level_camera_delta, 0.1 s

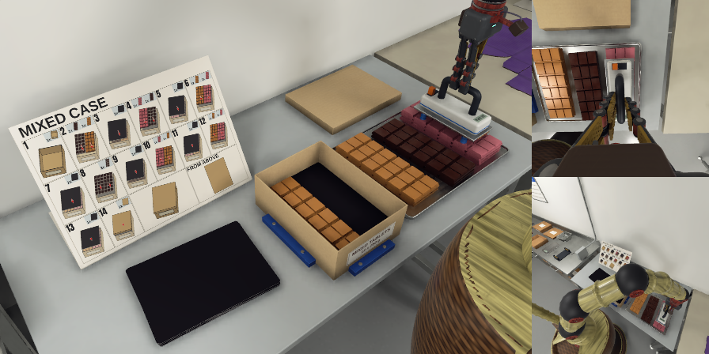R 463 613 967, 0 100 -1, 79 1 62, 17. Base. Camera 778, -1 69 72, 100 1 0

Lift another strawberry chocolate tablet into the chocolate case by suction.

R497487499500500500492 B500500500
